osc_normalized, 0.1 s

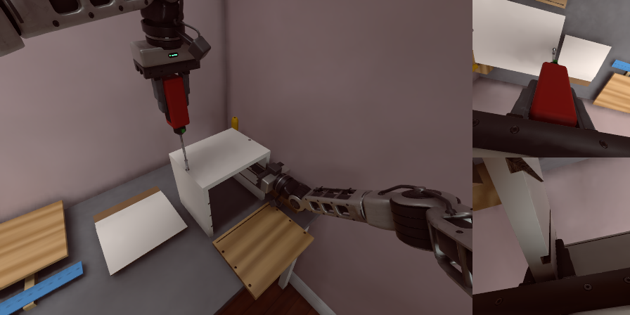R 664 -168 902, 86 51 3, -51 86 1, 15. L 566 48 1177, 15 8 -99, -50 86 -1, 42. Base. Head -10 38. Camera 125 -15 1352, 78 -14 -61, -17 -99 0

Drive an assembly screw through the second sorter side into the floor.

[0.000, 0.000, 0.000, 0.000, 0.000, 0.000, 1.00, -0.002, -0.001, -0.007, 0.000, 0.000, 0.000, 0.42, 0.000, 0.000, 0.000, 0.000, 0.000]
